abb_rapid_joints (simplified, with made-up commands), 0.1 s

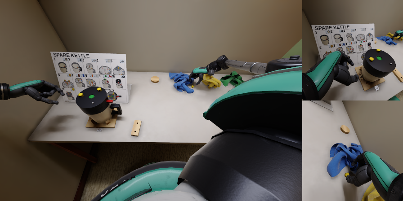R joints 49 80 -73 52 140 -45 -71, 425 -639 59, 0 1 -100, 96 28 0, 22, tips 15 21 125, 15 73 125, 6 43 74, -10 40 66, -21 39 60. L joints 75 43 -77 64 127 -59 -18, 573 140 191, -36 -53 -77, -82 57 -1, 20, tips 15 -23 125, 15 -71 125, 6 -43 74, -10 -40 66, -21 -39 60. Torso joints 316. Base. Head -32 48. Camera 91 -42 567, 52 -35 -77, -53 -85 3
T_ROB_R: MoveAbsJ [48.7,79.9,-72.7,52.4,140.4,-45.0,-71.0], v10, fine, tool0;
T_ROB_R: g_MoveTo 22.1;
T_ROB_R: Set_thumb [14.9,20.9,124.6];
T_ROB_R: Set_index [15.4,72.6,125.0];
T_ROB_R: Set_middle [6.2,43.5,74.3];
T_ROB_R: Set_ring [-10.1,40.0,65.9];
T_ROB_R: Set_little [-21.4,38.5,59.5];
T_ROB_L: MoveAbsJ [74.5,43.0,-76.8,64.4,127.0,-59.0,-17.8], v10, fine, tool0;
T_ROB_L: g_MoveTo 19.9;
T_ROB_L: Set_thumb [14.6,-22.5,124.7];
T_ROB_L: Set_index [15.1,-71.4,125.4];
T_ROB_L: Set_middle [6.2,-43.5,74.0];
T_ROB_L: Set_ring [-9.8,-40.3,66.1];
T_ROB_L: Set_little [-21.0,-39.2,59.9];
Set_torso [316.1];
Set_base [0.0,0.0,0.0];
Set_head [-32.0,48.0];

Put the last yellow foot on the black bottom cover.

T_ROB_R: MoveAbsJ [48.4,78.3,-72.0,48.1,141.3,-46.5,-72.5], v200, fine, tool0;
T_ROB_R: g_MoveTo 22.0;
T_ROB_R: Set_thumb [15.6,21.7,124.5];
T_ROB_R: Set_index [15.3,72.8,125.6];
T_ROB_R: Set_middle [6.2,43.5,74.4];
T_ROB_R: Set_ring [-10.2,40.0,65.8];
T_ROB_R: Set_little [-21.0,38.6,59.5];
T_ROB_L: g_MoveTo 19.8;
T_ROB_L: Set_index [14.9,-71.1,125.3];
T_ROB_L: Set_middle [6.1,-43.6,73.8];
T_ROB_L: Set_ring [-9.8,-40.2,65.5];
T_ROB_L: Set_little [-21.6,-39.2,60.3];
Set_base [0.1,0.1,0.0];
